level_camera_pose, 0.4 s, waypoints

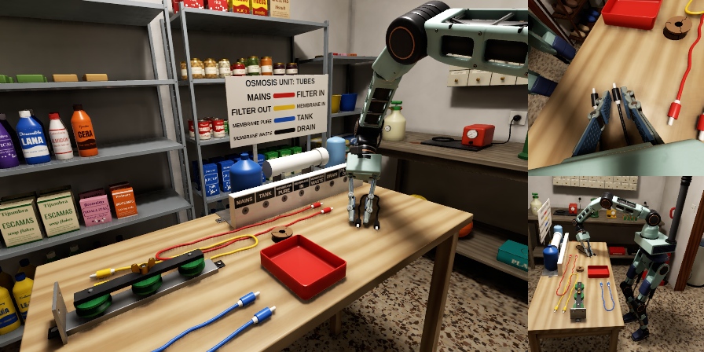R 252 354 705, -23 78 -59, -93 -1 36, 24. Camera 379, -1 30 95, 100 4 0
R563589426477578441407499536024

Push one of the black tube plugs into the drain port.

R563589426476578441407499536000
